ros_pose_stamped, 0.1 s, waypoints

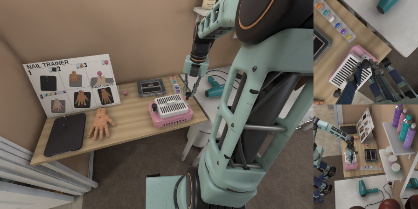R 466 -61 159, -1 0 -100, -38 -93 0, 25. Base. Camera -2 131 598, 66 -3 -75, -5 -100 0
pose: {position: {x: 0.4660, y: -0.0610, z: 0.1593}, orientation: {x: 0.981, y: -0.193, z: -0.004, w: 0.001}}
gripper: {position: 0.0253}
base: {forward: 0.0000, left: 0.0000, turn_left: 0.000}

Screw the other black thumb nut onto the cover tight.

pose: {position: {x: 0.4657, y: -0.0599, z: 0.1575}, orientation: {x: 0.985, y: -0.171, z: -0.006, w: -0.002}}
gripper: {position: 0.0214}
